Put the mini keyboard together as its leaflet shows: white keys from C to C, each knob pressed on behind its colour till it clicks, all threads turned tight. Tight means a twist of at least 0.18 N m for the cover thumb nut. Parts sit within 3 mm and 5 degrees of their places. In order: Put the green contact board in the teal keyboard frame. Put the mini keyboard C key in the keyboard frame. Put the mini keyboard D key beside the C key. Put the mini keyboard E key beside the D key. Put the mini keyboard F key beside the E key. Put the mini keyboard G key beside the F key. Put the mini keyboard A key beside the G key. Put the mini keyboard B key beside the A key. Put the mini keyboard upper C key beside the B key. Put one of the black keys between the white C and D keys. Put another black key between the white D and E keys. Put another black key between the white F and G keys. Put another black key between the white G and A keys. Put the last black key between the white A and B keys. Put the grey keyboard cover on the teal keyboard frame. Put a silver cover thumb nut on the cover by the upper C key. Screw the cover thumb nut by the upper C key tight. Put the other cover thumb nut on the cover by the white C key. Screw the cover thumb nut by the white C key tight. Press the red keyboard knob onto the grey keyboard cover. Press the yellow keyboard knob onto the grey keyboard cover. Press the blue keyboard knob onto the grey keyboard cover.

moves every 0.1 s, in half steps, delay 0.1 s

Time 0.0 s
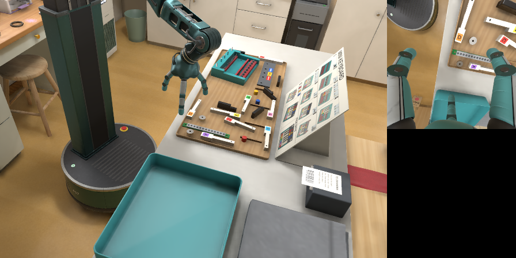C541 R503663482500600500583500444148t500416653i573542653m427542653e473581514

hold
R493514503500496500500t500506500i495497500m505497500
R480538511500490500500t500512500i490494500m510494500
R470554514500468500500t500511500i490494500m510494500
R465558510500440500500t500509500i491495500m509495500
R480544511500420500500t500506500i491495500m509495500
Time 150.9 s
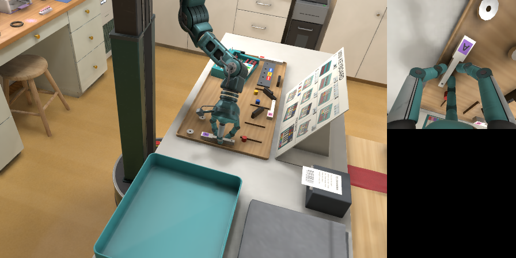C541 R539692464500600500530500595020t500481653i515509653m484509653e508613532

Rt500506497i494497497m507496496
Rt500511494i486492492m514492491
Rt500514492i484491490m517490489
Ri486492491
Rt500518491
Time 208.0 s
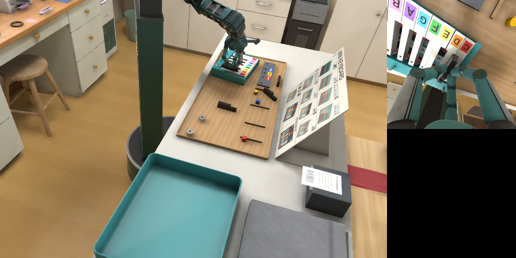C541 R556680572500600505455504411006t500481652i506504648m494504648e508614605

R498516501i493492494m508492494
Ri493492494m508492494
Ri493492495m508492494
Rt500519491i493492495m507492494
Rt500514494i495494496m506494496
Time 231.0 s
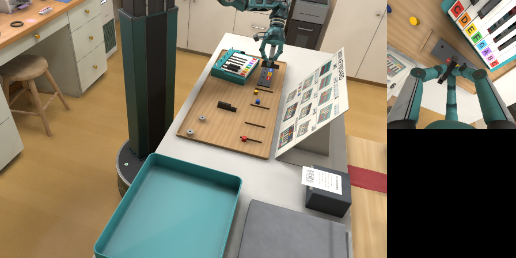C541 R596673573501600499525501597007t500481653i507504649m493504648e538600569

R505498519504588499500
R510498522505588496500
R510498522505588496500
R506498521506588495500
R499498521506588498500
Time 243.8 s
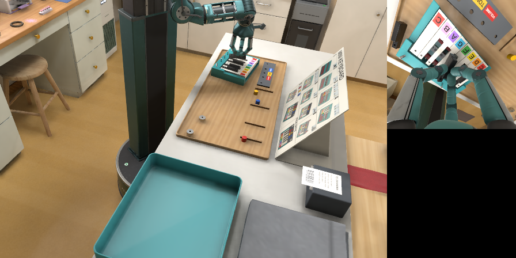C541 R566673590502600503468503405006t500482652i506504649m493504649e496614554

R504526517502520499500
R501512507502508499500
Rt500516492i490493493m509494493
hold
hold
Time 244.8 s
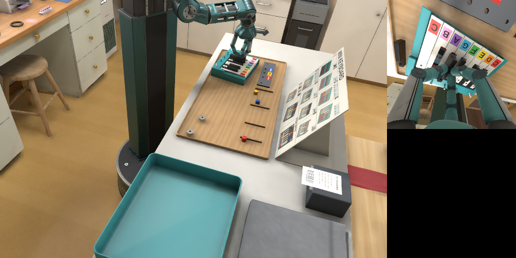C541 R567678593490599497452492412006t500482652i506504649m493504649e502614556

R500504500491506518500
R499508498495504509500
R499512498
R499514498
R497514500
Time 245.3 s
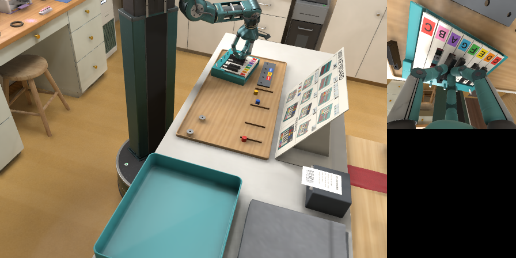C541 R567680593482598493451485414006t500482652i506504649m493504648e507613558

R496512501
R496508501t500517492i489493492m510494494
hold
hold
R496498501
R494488499
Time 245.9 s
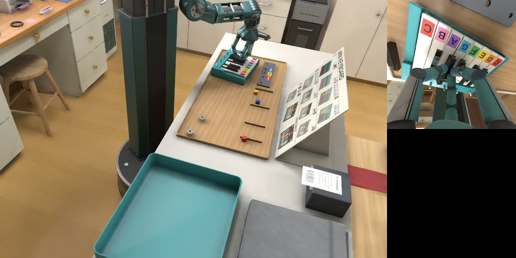C541 R567681593482598493451485414006t500482652i506503649m493504648e507613558

R497480500
R500476500
R500484500
hold
Rt500516492i490494493m509495493
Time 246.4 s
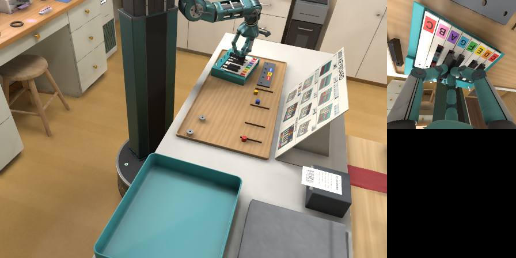C541 R566677593482598493451485414005t500482652i506503649m493504649e507613558

hold
R500500500498500501500
R501500502492500506500
R503502503486500511500
R504504505484500515500t500517492i489494492m510494493
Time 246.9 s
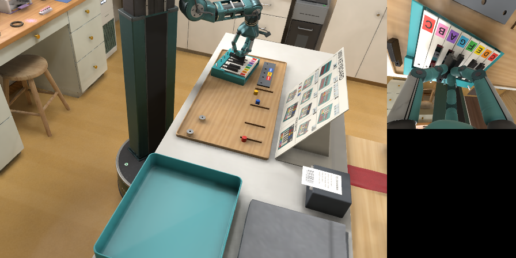C541 R566677593479597489451480415005t500482652i506503649m493504648e510612560

R503504503484500515500
R503504503483502514500
R503504503483502514500
R501504502483500514500
R501504502483500514500
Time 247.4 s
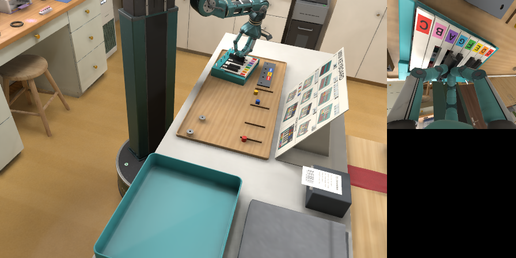C541 R567678593465590474455460421005t500483652i506503648m493504648e521609566

R501506502484502515500
R503508503486502514500
R501510502491500508500
R499516498
R497522497
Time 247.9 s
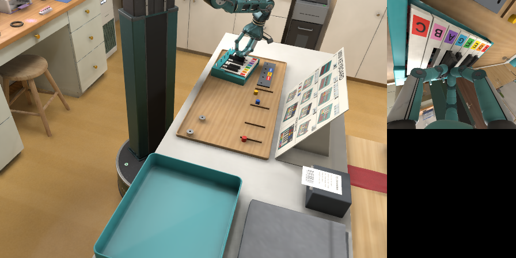C541 R567678594456582463459446427005t500482652i506503648m493504649e529604572

R496524495
R496526495
hold
hold
hold
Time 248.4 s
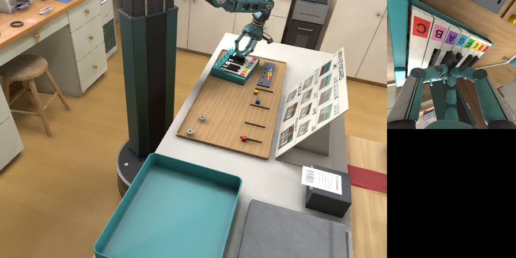C541 R567678594457582464459446427006t500482652i506504647m493504648e530604572

R494514492
R492502491
R494494492
R495486494
R496488498
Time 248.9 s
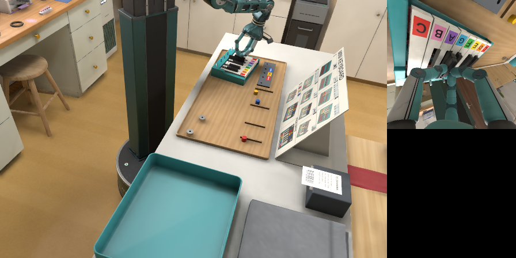C541 R567678594457582463459446427006t500482652i506503648m493504648e528605571

hold
hold
Ri488493492
hold
hold
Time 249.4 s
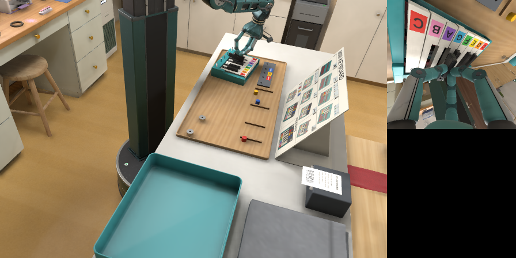C541 R567676594456582464459446427005t500482652i506503648m493504648e528605571

R502506499
R503512497503500500500
R502514499
R500514500
R500518500
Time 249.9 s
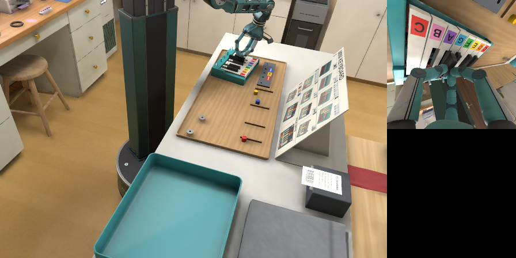C541 R567678594456583465459447426005t500482652i506503648m493504648e529604571

R499522498
R499524498
hold
Ri489494494
R496520495501498502500
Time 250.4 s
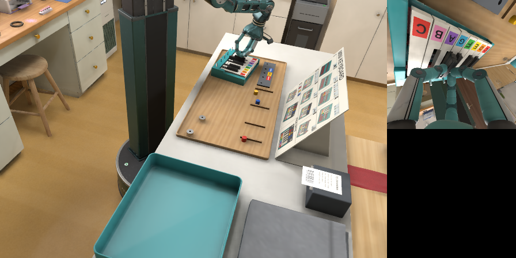C541 R568679594457583465459447426005t500481653i506503646m494504648e530604572

hold
hold
R494506489
R492496491
R495488494
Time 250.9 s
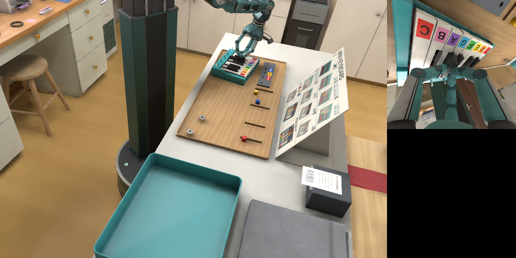C541 R567678594457583465459447425005t500481653i506503647m494504648e528605571

R497484497i488493493
R499486498
hold
Rt500516492i489494492m509495494
hold
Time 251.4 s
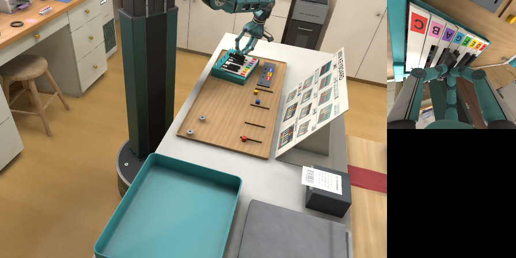C541 R567676593457583465460447425005t500482653i506503649m493504648e528605570

Rt500515493i490495493m508496495
hold
R500504500
R501512502i490495493m508496495
R501516502
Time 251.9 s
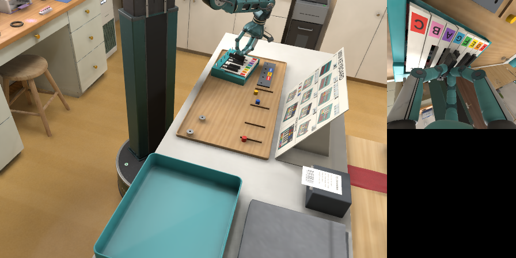C541 R567676593456583465460447425005t500482653i506503648m493504648e528605571

R501516502t500514494i489495492m508496495
R500516500
R499520498t500515493i492495495m507496495
R497522497t500516492m508496495
Rt500518491i490494495m509495494
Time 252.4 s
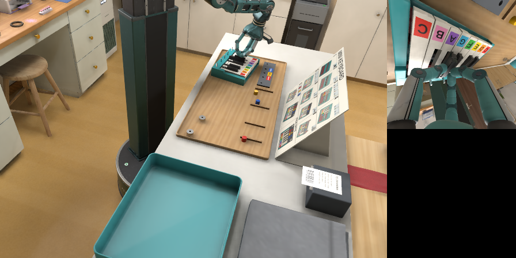C541 R568679594457583465459447425005t500481653i506503647m494504648e530604572

hold
Rt500519491
Ri489494495m509495494
R495508491i489494494
R495498491
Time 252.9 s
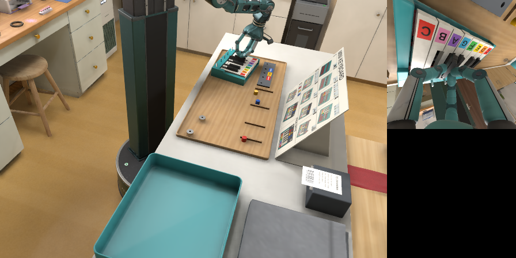C541 R568679595457583465459448425006t500481653i506503647m494504648e530604572

R495490491
R495482494
R499482498
R498490501
Rt500517492m509495494
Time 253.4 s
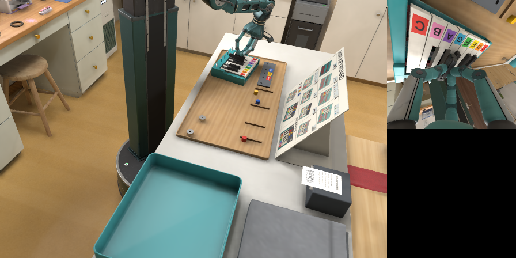C541 R567676593457583465460447425005t500482653i506503648m493504648e528605571

R500500500
Rt500516492i490495493m508496494
Ri490495494
R500500500502498499500m508496495
R500500500508498494500
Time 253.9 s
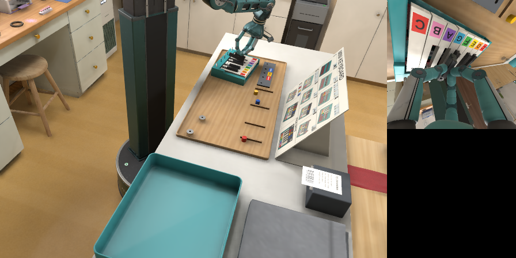C541 R567676594457583465460447425006t500482653i506503648m493504648e528605571

R499500498514496486500i490494493m508495494
R497500497516496482500
R497498497517496483500
R497500497517496483500
R497500497517498483500
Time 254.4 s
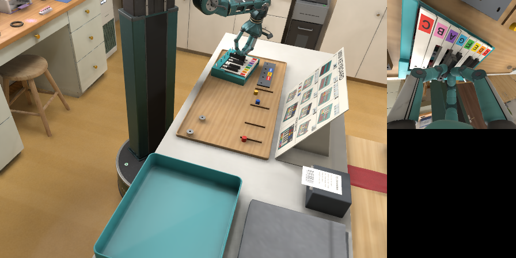C541 R567676594470592476457464417006t500482653i506503648m493504648e517610564

R497500497517498483500
R500500497516496485500
R499502498510498490500
R500500500
Rt500515493i489495492
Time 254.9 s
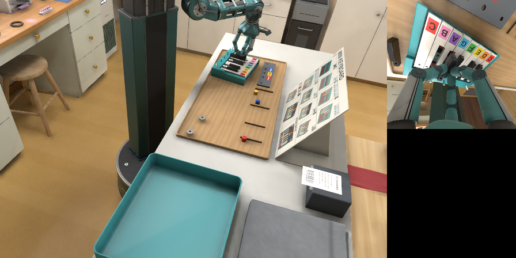C541 R567676593482598488455481413006t500482653i506503648m493504648e509612559

hold
R500502500
Ri488494492m509496494
R499502498
R499508498
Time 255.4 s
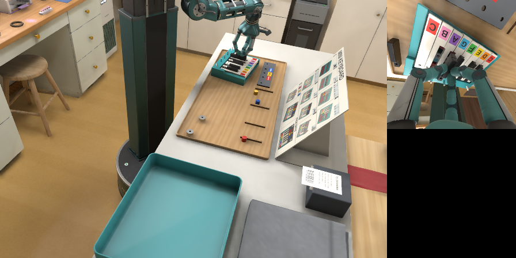C541 R568676593482598487455480413006t500482653i506503648m493504648e509612559

R497512500498500501500i488494492m510495494
R497510500i488494492m510495494
R500510500i488494492m510496494
R500510500i488495492m509496494
R500508500i488495492m509496494
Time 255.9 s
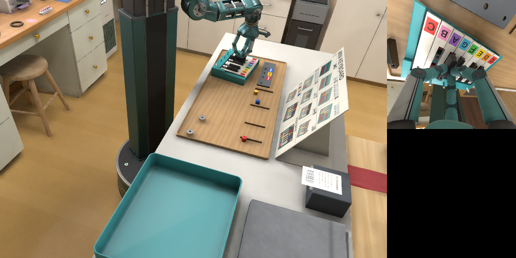C541 R567679593482597487455479413006t500482653i506503648m493504648e509612560

Ri488495492m509496494
Ri488495492m509496494
Ri488495492m509496494
Rt500514494i488495492m509496494
R500502500i488495492m509496494
R500508500i488495492m509496494
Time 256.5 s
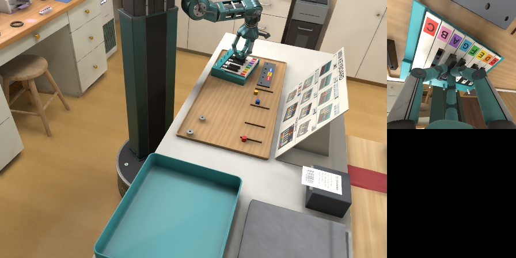C541 R567680593482597487455480413006t500482653i506503648m493504648e509612560

R500510500i488495492m509496494
R500510500i488495492m509497494
Ri488496492m508497494
R500502500i488496492m508497494
Ri488496492m509497494
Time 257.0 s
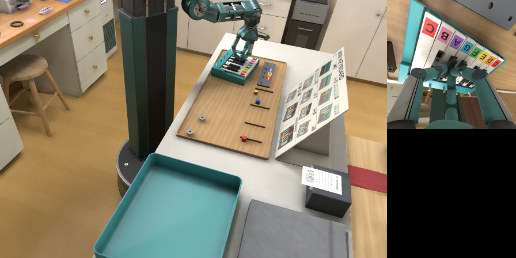C541 R567682593482597487455480413006t500482653i506503648m493504648e510612560

Ri488495492m509496494
Ri487495491m510496494
Rt500508497i493497496m505498497
Rt500501500i499500500m500500499
Rt500499500i501501500m499501500
Rt500498500i502501500m499501500
Rt500498500i502501500m498501500
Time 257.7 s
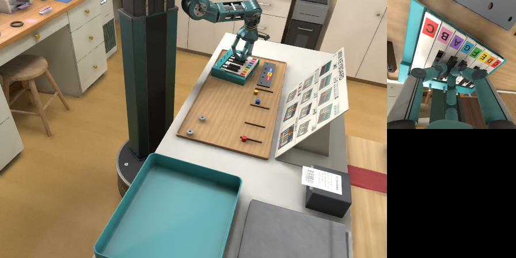C541 R567682593482597487455480413009t500480653i507504649m492505648e510612560

Rt500497500i502501500m498501500
Rt500496499i503502500m497502500
Rt500496499
Rt500497500
Rt500501501i504503502m497502502
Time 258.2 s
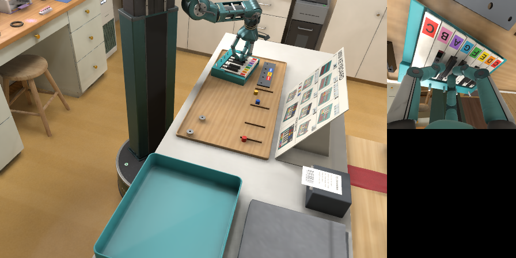C541 R567682593482597487455480413017t500476652i511506649m488507648e510612560

Rm497502502
Rt500501500
hold
hold
hold
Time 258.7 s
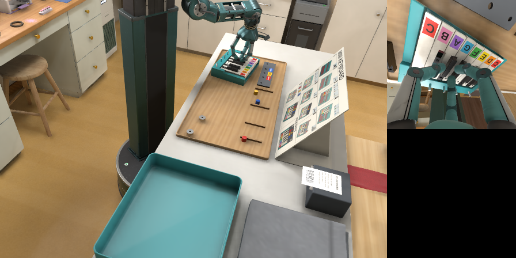C541 R567682593482597487455480413021t500477653i514508650m486508650e510612560

hold
R500490500
R500476500
R499464498i503502501m498501501
R499462498t500501500m497502502
R500476500i504502502m496502502
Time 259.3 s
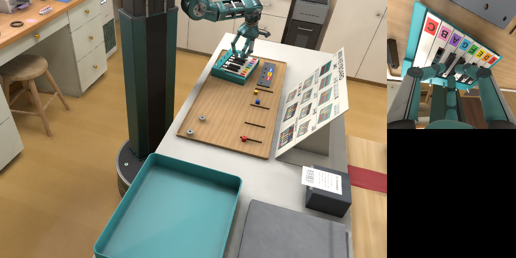C541 R567676593482597487455480413023t500477653i515509651m485509651e509613559

hold
Ri502501501
R500500500m499501500
R500498497500496500500t500498500i503502500m497502500
R505496483502480499500t500492500i507504500m493504500
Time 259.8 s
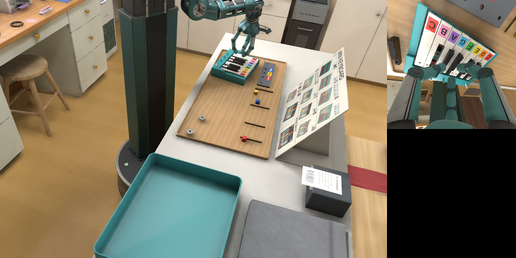C541 R567674593482597486456480413028t500477653i519511652m481511652e509612559

R508496465500462497500t500487500i512507500m488507500
R510494443500440497500t500484500i515508500m485508500
R515492426502422496500t500483500i516509500m484509500
R518492421502414490500t500483500i516509500m484509500
R517490419500412484500t500484500i515508500m485508500
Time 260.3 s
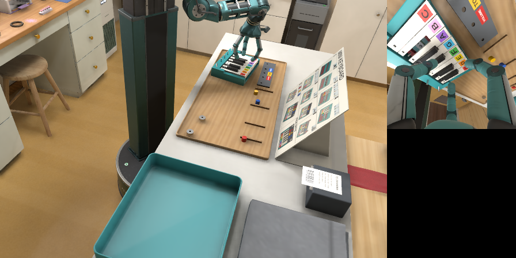C541 R570672579494598482504482402069t500457653i537521653m463521652e510612557

R514490419498414481500
R513490420494414477500
R514488422487416472500
R512488423482420468500
R514490422475420472500
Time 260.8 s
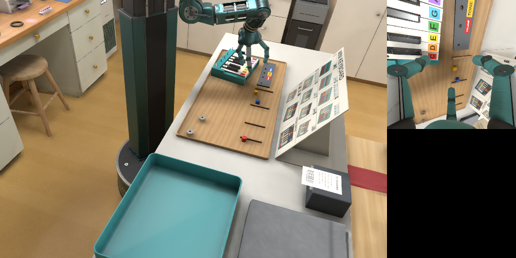C541 R576669555534593488573465441096t500444653i549528653m451528652e503614553

R516492421468418477500
R519494418465418492500
R520498417464420506500
R521502418469420520500
R521504421474422531500
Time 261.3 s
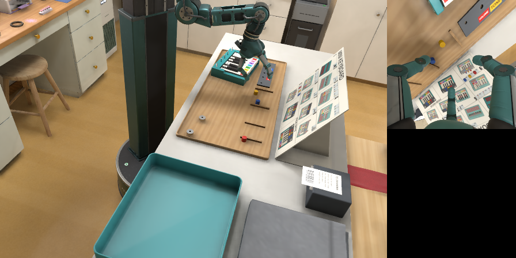C541 R580668536546589496589455510096t500444653i549528653m451528652e503614552

R520504430483432539500
R520502442493442542500
R516502459499458537500
R510502474500474528500
R506500488500488516500
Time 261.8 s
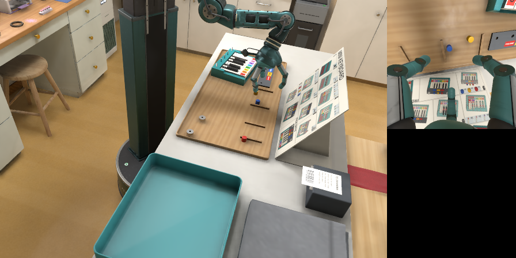C541 R584669520511599507578487561096t500444653i549528653m451528652e528607544

R502498496499496506500
hold
hold
B500500500
B495500496
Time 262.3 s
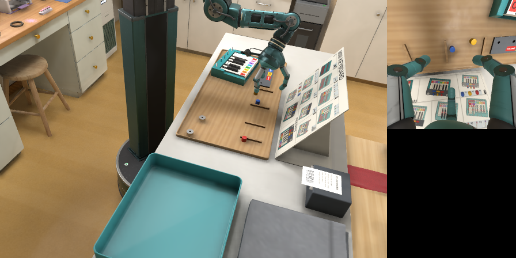C541 R584669520508599507577490563096t500444653i549528653m451528652e530606544

B485500490
B474501478
R494496505 B465501466
B456502459
B448503453
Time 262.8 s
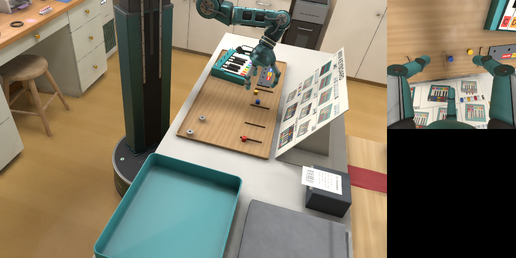C541 R572669526508599506581490558096t500444653i549528653m451528652e518606553

B442504449
R500500500 B438505449
B434505448
B433506450
B434506452
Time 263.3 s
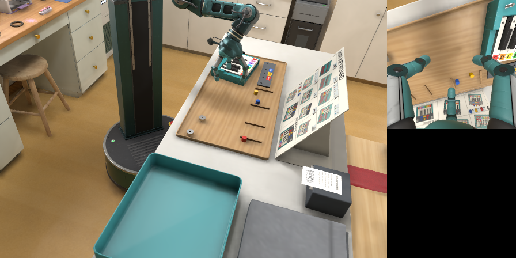C541 R542669538509599505590489542096t500444653i549528653m451528652e494606574

B437505457
B441505463
B447504467
B454503473
B463503479
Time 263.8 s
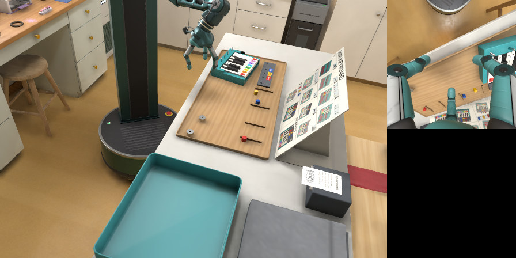C541 R518669554510599503595489528096t500444653i549528653m451528652e477606597

R502502499 B472503484
R503502497 B483502492
B493502501
B500502506
B504502512
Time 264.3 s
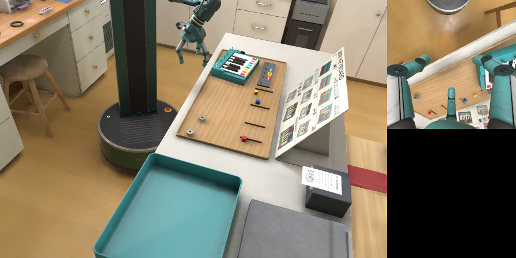C541 R513669561510599502596489525096t500444653i549528653m451528652e473606604

B507502520
B508502528
B510502536
R501500502 B512502545
B513503552
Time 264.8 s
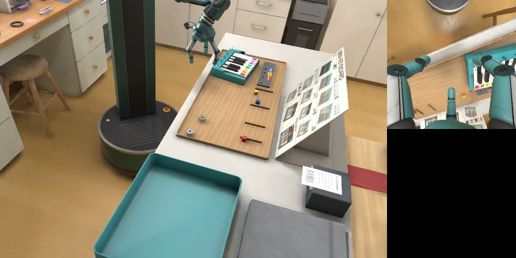C541 R527669567510599504592489539096t500444653i549528653m451528652e481606605

B515503557
R501500502 B516503562
B517503565
B518503570
B518503571
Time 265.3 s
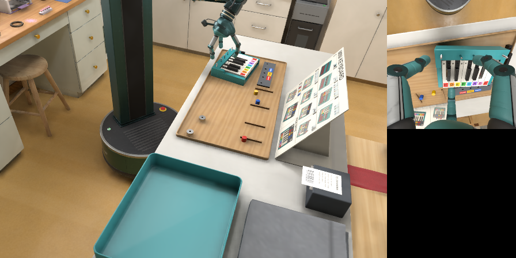C541 R547669583508599506580489560096t500444653i549528653m451528652e491606608

B518503570
B518503570
B518503568
B517503566
B515503563
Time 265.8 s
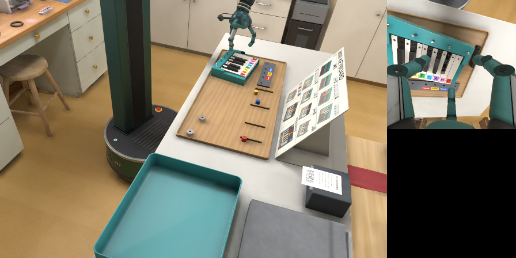C541 R567669610506599509556490582096t500444653i549528653m451528652e508606617

B514503560
B513503556
B512503550
B510502544
B508502537
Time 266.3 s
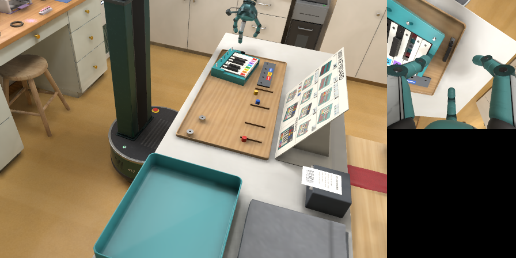C541 R574669630504599510538490592096t500444653i549528653m451528652e514606624

R499500498 B506502530
B504502522
R499498498 B502502514
R500498497
hold
